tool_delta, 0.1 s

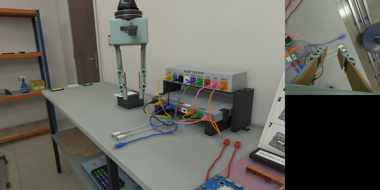R -40 159 675, 0 100 0, -100 0 -2, 42. Camera 343, -1 25 97, 100 4 0

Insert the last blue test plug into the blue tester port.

R516515523499501542500
